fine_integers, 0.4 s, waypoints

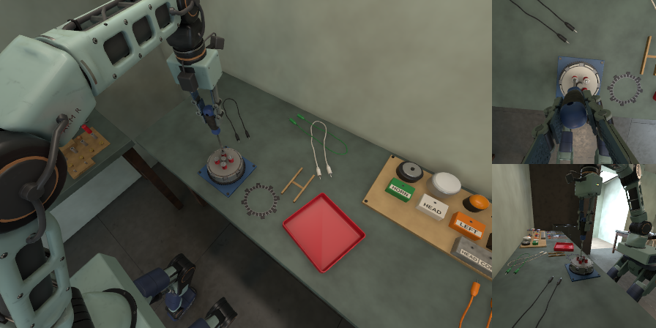R 551 134 253, 1 0 -100, 37 -93 0, 31. Base. Camera 316 -253 689, 35 41 -84, 66 -75 -9
55122,13423,25295,-30848,-5943,-144,3091,0,0,0

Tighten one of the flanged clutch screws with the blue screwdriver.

55293,13560,24989,-30211,8736,-144,2267,0,-2,-3
